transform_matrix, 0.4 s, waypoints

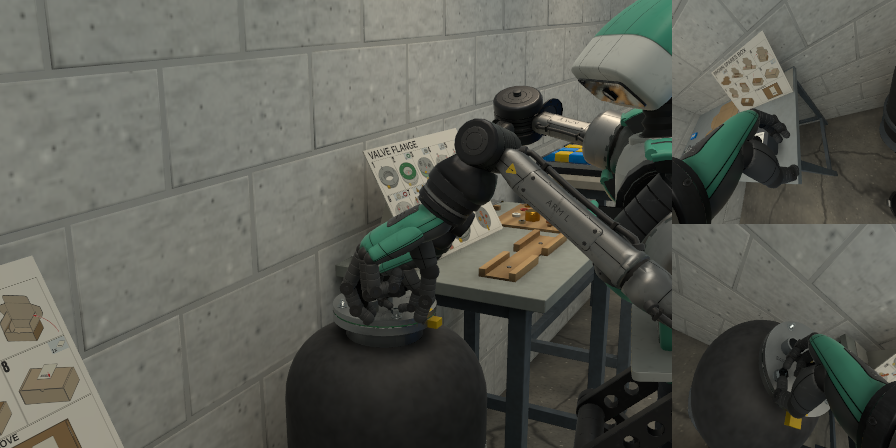R 473 -84 34, 0 0 -100, 95 -33 0, 4, tips 18 33 106, 18 60 108, 6 43 66, -10 41 58, -21 40 53. L 338 400 231, 0 -1 -100, -99 -17 0, 44, tips 15 -17 125, 24 -76 125, 6 -77 125, -10 -40 66, -22 -39 60. Base. Camera 100 1230 567, 34 -91 -26, -94 -34 -3
right matrix: 0.327 0.945 0.000 0.473 0.945 -0.327 0.004 -0.084 0.004 -0.001 -1.000 0.034; gripper: 0.004; thumb: 0.018 0.033 0.106; index: 0.018 0.060 0.108; middle: 0.006 0.043 0.066; ring: -0.010 0.041 0.058; little: -0.021 0.040 0.053
left matrix: 0.170 -0.985 -0.004 0.338 -0.985 -0.170 -0.007 0.400 0.006 0.005 -1.000 0.231; gripper: 0.044; thumb: 0.015 -0.017 0.125; index: 0.024 -0.076 0.125; middle: 0.006 -0.077 0.125; ring: -0.010 -0.040 0.066; little: -0.022 -0.039 0.060
base: 0.000 0.000 0.000

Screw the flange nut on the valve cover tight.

right matrix: 0.936 0.351 0.003 0.473 0.351 -0.936 -0.004 -0.084 0.001 0.005 -1.000 0.033; gripper: 0.000; thumb: 0.018 0.038 0.104; index: 0.019 0.054 0.105; middle: 0.006 0.044 0.064; ring: -0.011 0.042 0.056; little: -0.021 0.041 0.052
left matrix: 0.169 -0.986 -0.004 0.339 -0.986 -0.169 -0.008 0.399 0.007 0.006 -1.000 0.231; ring: -0.010 -0.040 0.067; little: -0.021 -0.040 0.059
